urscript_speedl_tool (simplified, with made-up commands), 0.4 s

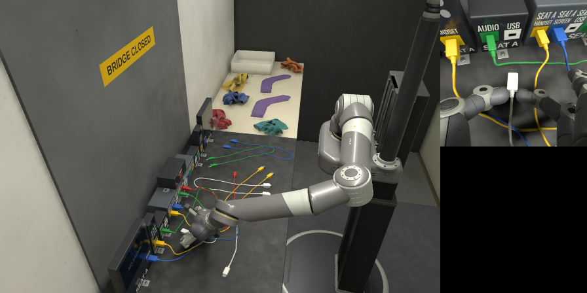R -154 1013 863, -54 76 37, 49 -8 87, 9, tips 0 -19 159, 30 95 177, 0 13 160, -30 105 172. Camera 1047, -2 58 82, 100 3 0

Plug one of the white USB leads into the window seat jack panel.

speedl(in_tool([0.071, 0.024, 0.014, 0.35, 0.19, -0.37]), a=5)
rq_move(255)
set_thumb([0.000, 0.000, 0.000])
set_index([0.000, 0.000, 0.000])
set_middle([0.000, 0.000, 0.000])
set_ring([0.000, -0.012, 0.006])
